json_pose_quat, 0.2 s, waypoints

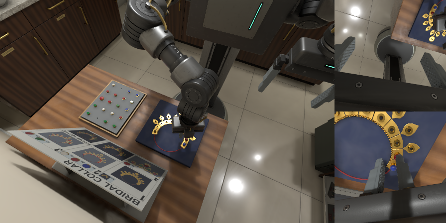R 551 -22 67, 0 0 -100, -44 90 0, 20. L 500 181 382, 0 0 -100, 0 -100 0, 110. Base. Camera 826 -6 679, -49 -17 -85, -37 93 3
{"right": {"position": [0.551, -0.022, 0.067], "rotation": [0.001, -0.224, 0.975, -0.002], "gripper": 0.020}, "left": {"position": [0.500, 0.181, 0.382], "rotation": [0.000, 1.000, 0.000, -0.001], "gripper": 0.110}, "base": [0.000, 0.000, 0.000]}

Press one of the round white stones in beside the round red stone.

{"right": {"position": [0.552, -0.069, 0.080], "gripper": 0.027}, "left": {"position": [0.500, 0.180, 0.382]}}
